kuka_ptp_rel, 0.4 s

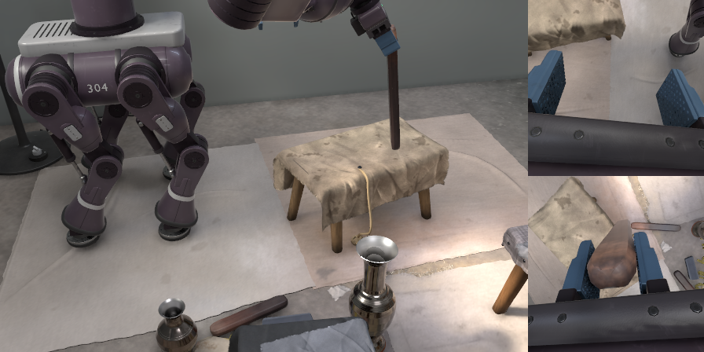R joints 51 70 -22 118 28 -69 -114, 702 -336 605, 52 -9 -85, -19 -98 -1, 36. L joints 34 23 -10 122 55 -79 117, 503 78 546, -1 -73 -68, -100 1 0, 94. Torso joints 10. Camera 303 -1500 1042, 7 84 -54, 99 -11 -5

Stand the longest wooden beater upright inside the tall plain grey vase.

R: PTP_REL {A1 -11.71, A2 7.72, A3 10.30, A4 -2.37, A5 7.29, A6 2.30, A7 7.92}
R: GRIP(25.9)
L: PTP_REL {A1 -0.08, A2 -0.01, A3 -0.01, A4 -0.10, A5 0.04, A6 0.07, A7 -0.09}
